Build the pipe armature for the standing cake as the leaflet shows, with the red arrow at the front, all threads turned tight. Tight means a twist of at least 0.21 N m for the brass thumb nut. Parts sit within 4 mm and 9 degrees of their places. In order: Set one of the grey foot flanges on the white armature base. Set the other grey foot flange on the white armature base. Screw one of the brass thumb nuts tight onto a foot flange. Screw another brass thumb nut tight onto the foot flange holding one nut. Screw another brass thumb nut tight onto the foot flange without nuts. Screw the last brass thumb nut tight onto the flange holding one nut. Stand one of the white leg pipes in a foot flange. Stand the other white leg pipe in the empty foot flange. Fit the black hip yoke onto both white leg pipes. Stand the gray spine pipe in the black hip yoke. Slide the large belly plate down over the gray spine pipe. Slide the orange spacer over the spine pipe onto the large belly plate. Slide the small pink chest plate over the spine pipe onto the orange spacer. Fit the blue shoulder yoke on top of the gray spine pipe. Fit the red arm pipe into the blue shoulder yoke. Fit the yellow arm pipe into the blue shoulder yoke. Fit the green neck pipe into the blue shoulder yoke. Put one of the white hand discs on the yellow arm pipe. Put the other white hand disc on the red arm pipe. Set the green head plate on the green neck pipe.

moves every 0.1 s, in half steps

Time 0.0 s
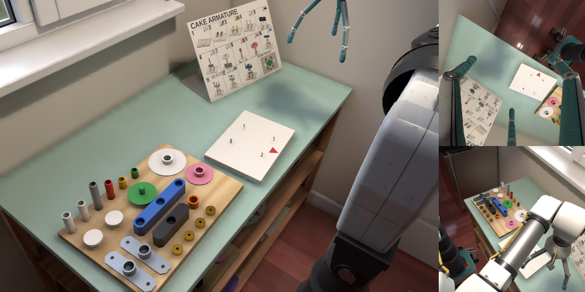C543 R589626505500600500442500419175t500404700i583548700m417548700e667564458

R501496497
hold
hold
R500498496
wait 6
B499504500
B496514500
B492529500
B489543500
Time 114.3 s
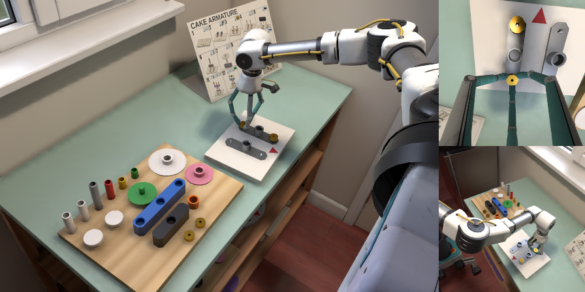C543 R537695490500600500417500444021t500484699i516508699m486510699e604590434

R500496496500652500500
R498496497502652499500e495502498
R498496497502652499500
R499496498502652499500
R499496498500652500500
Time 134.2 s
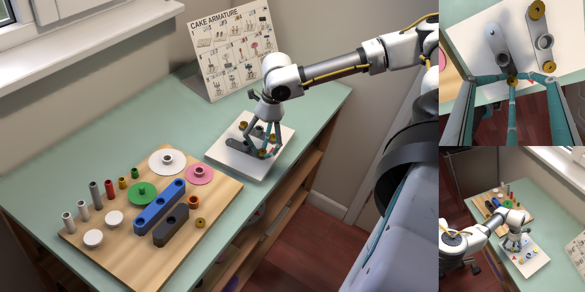C543 R549695456500600500599500515023t500484699i514510699m482511699e626581428

R501494497500474500500t500499500i501501500m499500500
R501494497500454500500t500498500i502501500m499501500
R501494497500420500500t500498500i502501500
R501492497500386500500t500497500i503502500m498502500
R503492496500362500500
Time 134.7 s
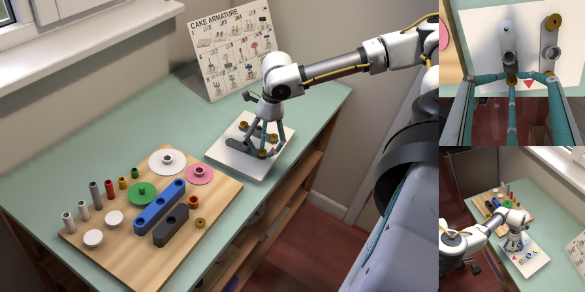C543 R549694457500600500591500541029t500481699i517512699m480512700e627581428

R502492495500352500500t500497500i502500500m499500500
R502494495500346500500t500497500m501499500e501492502
R502494495500346500500i501499500
R503496496500344500500i501500500
R504496495500344500500t500499500
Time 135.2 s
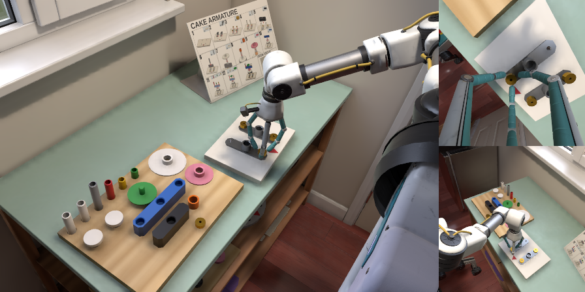C543 R549694456500600500517500599034t500477699i520512699m479512700e627580428

R504498495500344500500
R503498496500344500500
R501498497500344500500
R499496498500344500500
R501496497500344500500
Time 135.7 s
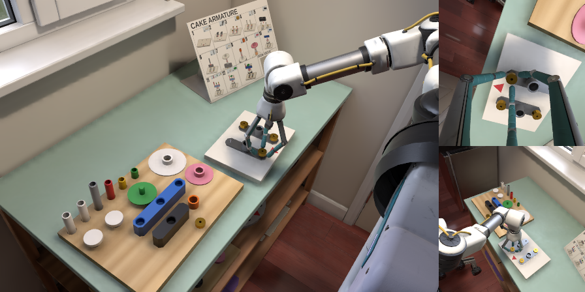C543 R549694456500600500425500566035t500476699i520512699m479512700e627580427

R501498497500344500500
R500498496500344500500
R500498496500344500500
R500496496500344500500e497492504
R501496497500344500500
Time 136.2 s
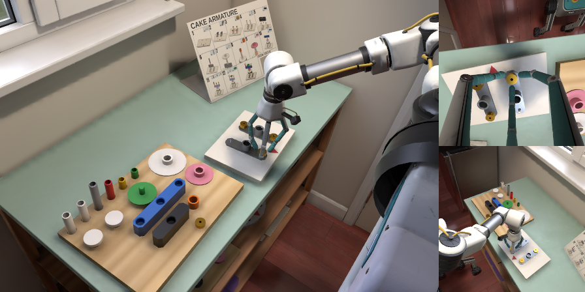C543 R550694456500600500408500460035t500476699i520512699m479512700e627580427

R501496497500344500500
R501498497502344499500
R501500497500344500500
R501500497500344500500
R501500497500344500500
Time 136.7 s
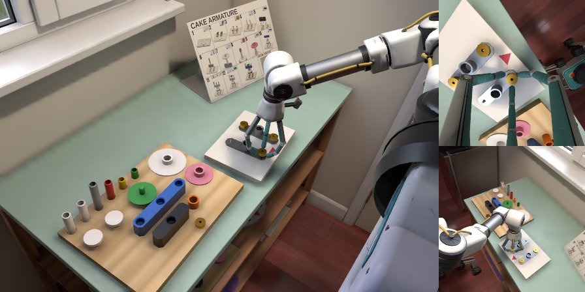C543 R549694456500600500477500403035t500476699i520512699m479512700e627580428

R501502497500344500500t500502500i499499500m503498500
R501502497501344502500t500504500i497498500m504497500
R499500498501350502500t500504500m504497500
R501500497501386502500t500504500i497498500m505497500
R501498497500434500500t500504501i497498501m501500500
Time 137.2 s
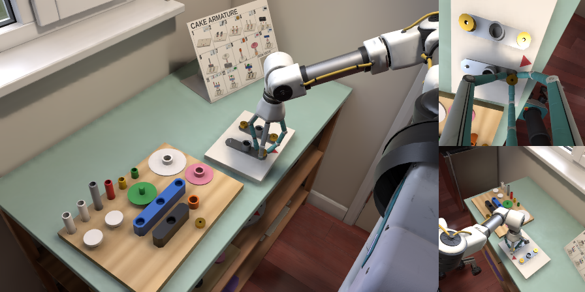C543 R549695456500600500575500434026t500481699i517510699m483509700e627580428

R501498497500508500500t500504500i496498500
R501498497500572500500t500503499i496497499m507497498
R500498496500618500500t500508496i490493495m515491494
R500498496500640500500t500511496i486493494m517489494e499494503
R501498497500648500500m515490494
